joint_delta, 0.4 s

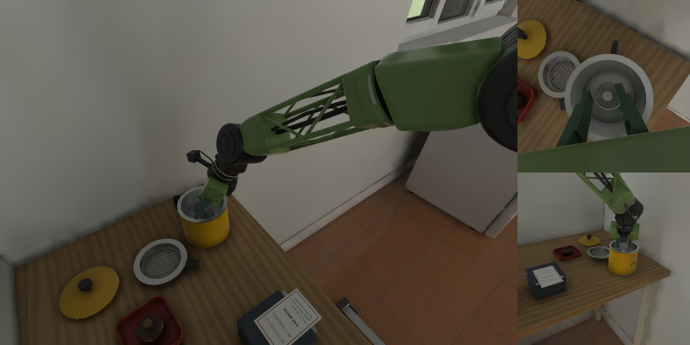R joints 8 47 79 29 29 131, 1102 -96 107, 49 16 -86, 32 -95 0, 38. Torso joints 552. Base. Camera 746 299 660, 32 -69 -65, -90 -43 1

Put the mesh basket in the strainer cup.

R486449576689429333503 B500500500
